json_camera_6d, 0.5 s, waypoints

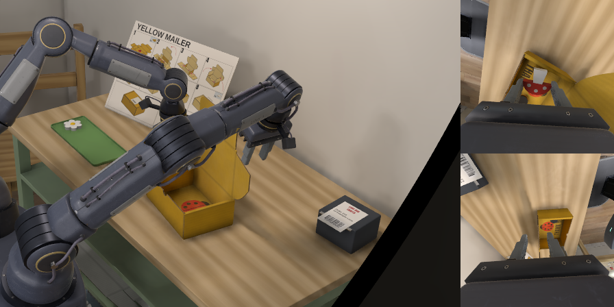R 58 7 1780, -24 65 72, -84 23 -49, 40. L -156 20 1973, -7 86 51, 57 -39 73, 56. Base. Camera 1161, 7 -86 -51
{"right": {"position": [0.058, 0.007, 1.780], "rotation": [0.484, 0.726, -0.488, -0.840, 0.230, -0.492], "gripper": 0.040}, "left": {"position": [-0.156, 0.020, 1.973], "rotation": [-0.821, -0.340, 0.459, 0.567, -0.387, 0.727], "gripper": 0.056}, "base": [0.000, 0.000, 0.000]}

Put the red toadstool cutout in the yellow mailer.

{"right": {"position": [0.059, 0.007, 1.780], "rotation": [0.484, 0.726, -0.488, -0.840, 0.230, -0.492], "gripper": 0.040}, "left": {"position": [-0.103, 0.054, 1.924], "rotation": [-0.664, -0.416, 0.622, 0.745, -0.300, 0.595], "gripper": 0.046}, "base": [0.000, 0.000, -0.001]}
